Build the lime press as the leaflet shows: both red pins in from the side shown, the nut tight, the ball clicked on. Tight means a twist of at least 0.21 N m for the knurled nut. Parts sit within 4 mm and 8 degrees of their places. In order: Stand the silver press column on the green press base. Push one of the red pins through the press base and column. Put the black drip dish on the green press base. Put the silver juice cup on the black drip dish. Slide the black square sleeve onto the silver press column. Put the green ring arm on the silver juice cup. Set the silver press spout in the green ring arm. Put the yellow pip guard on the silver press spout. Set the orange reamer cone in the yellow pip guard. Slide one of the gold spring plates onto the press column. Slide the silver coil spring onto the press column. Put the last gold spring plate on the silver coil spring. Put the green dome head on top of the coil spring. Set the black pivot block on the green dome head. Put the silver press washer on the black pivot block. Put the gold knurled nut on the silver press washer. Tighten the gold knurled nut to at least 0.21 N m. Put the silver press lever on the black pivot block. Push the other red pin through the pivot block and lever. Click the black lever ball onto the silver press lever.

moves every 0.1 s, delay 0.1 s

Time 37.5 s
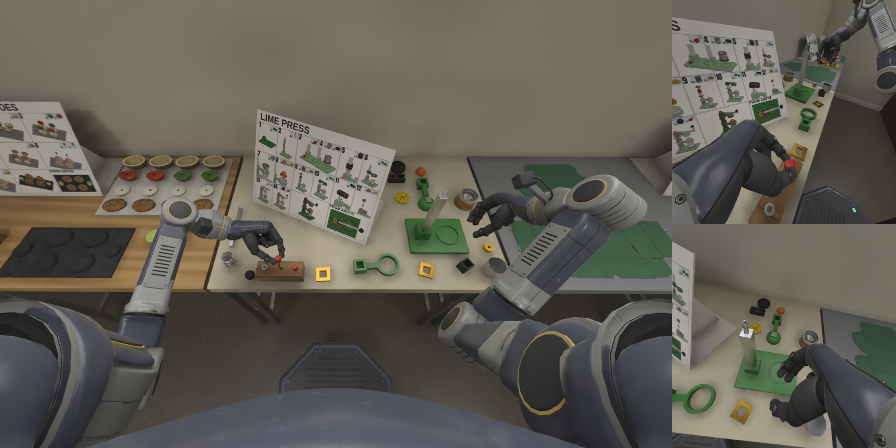C558 R584629329460591488523523594032t515523624i523570625m506571625r490541565l479539559e563628267 L461647316549572450429500430003t517467624i516442625m506455562r490457556l478458551e411623249 E500558

L507489490506503504500e499500494
R500499499 L515483486510505507500
L524479485513507509500
L533476487514508510500
L540476491514508509500
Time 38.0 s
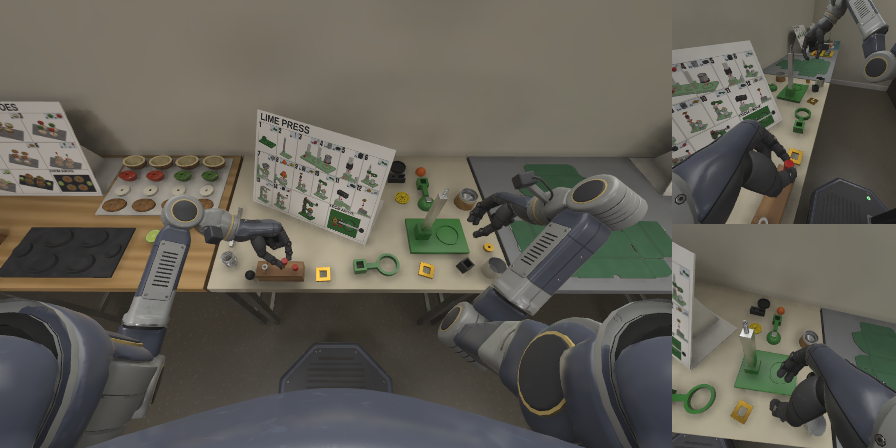C558 R584629329460591488523523595032t515523624i523570625m506571625r490541565l479539559e563628267 L468640311536584460423502437003t517467624i516442625m506455562r490457556l478458551e412624247 E500558

L544477495514508508500
L546479497515508507500e495492534
L549481499515508507500t500479492
L552484500515508507500
L553487502516507506500
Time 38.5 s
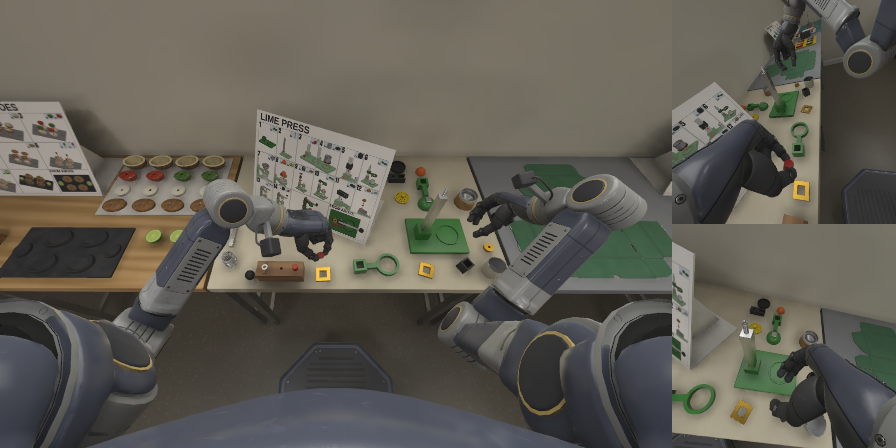C558 R584629329460591488523523595032t515523624i523570625m506571625r490541565l479539559e563628267 L493629311516597480413505451003t517467624i516442625m506455562r490457556l478458551e410620263 E500558

L553492503516507505500
L552496504516508505500
L551500504517508505500e531483542
L549505506517508505500e533484535
L547510507516508504500e535487527
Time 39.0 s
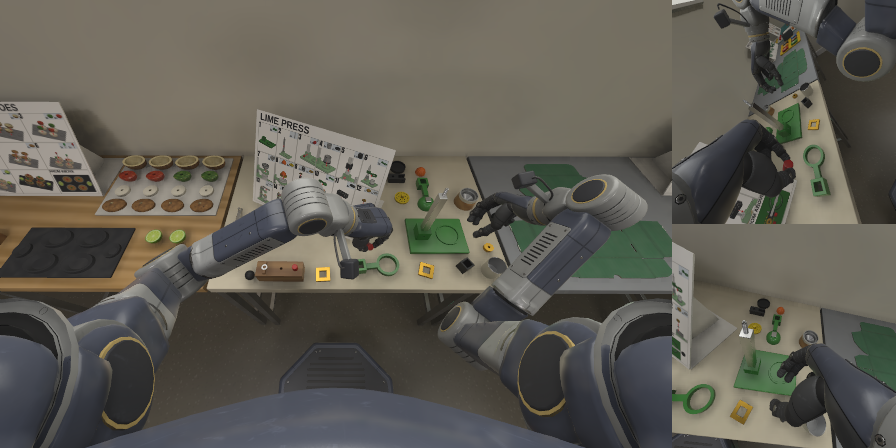C558 R584629328460591488523523594032t515523624i523570625m506571625r490541565l479539559e562628267 L521626314504600509406507466003t515467624i516442625m506455562r490457556l478458551e423612290 E500558

L545515507516508504500
L543520507517507504500
L540525508518507504500
L538530508517507505500
L535535508517507504500
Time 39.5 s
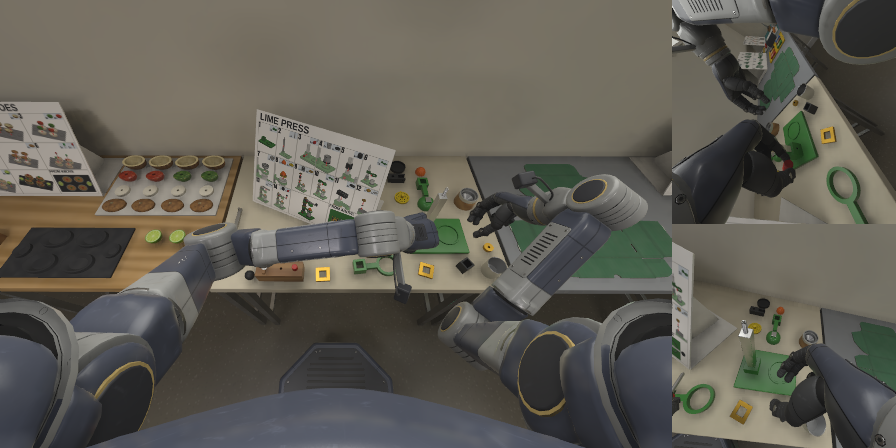C558 R584629328460591488523523594032t515523624i523570625m506571625r490541565l479539559e562628267 L545636319499592538402506483003t515467624i516442625m506455562r490457556l478458551e442607300 E500558

L532540508517507504500e527501498
L528544508517507504500e526502495
L525546509517507503500e525506490
L519544507514506503500e522507488
L512536505511504502500e518506489
